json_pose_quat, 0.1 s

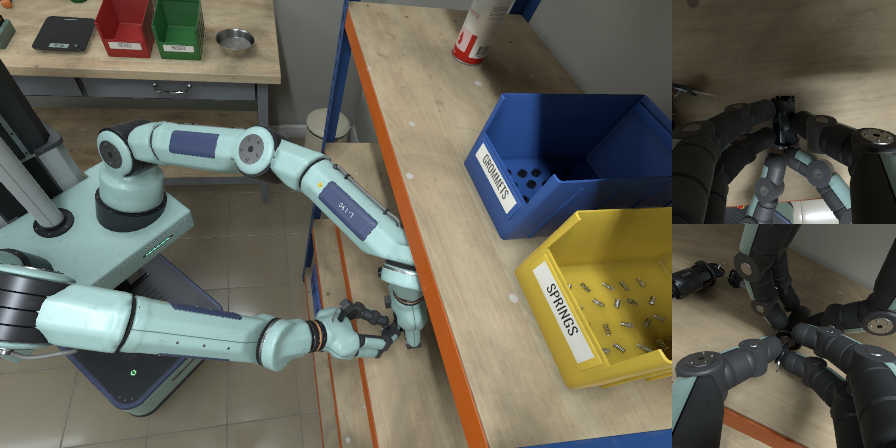R 791 282 27, 53 75 -41, 85 -45 28, 3, tips 0 -13 177, 15 17 178, -15 8 177. L 826 316 42, 21 18 -96, 68 -74 0, 15, tips 0 19 176, 15 -17 178, -15 -19 179. Camera 780 -73 810, -24 52 -82, 79 59 14
{"right": {"position": [0.791, 0.282, 0.027], "rotation": [0.173, -0.677, -0.495, -0.517], "gripper": 0.003, "thumb": [0.000, -0.013, 0.177], "index": [0.015, 0.017, 0.178], "middle": [-0.015, 0.008, 0.177]}, "left": {"position": [0.826, 0.316, 0.042], "rotation": [0.049, -0.923, -0.359, -0.130], "gripper": 0.015, "thumb": [0.000, 0.019, 0.176], "index": [0.015, -0.017, 0.178], "middle": [-0.015, -0.019, 0.179]}}

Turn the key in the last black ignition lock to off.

{"right": {"position": [0.792, 0.282, 0.026], "rotation": [0.173, -0.677, -0.496, -0.516], "gripper": 0.005, "thumb": [0.000, -0.014, 0.176], "index": [0.015, 0.018, 0.178], "middle": [-0.015, 0.009, 0.177]}, "left": {"position": [0.826, 0.318, 0.041], "rotation": [0.054, -0.922, -0.360, -0.130], "gripper": 0.017, "thumb": [0.000, 0.020, 0.176], "index": [0.015, -0.018, 0.177], "middle": [-0.015, -0.020, 0.179]}}
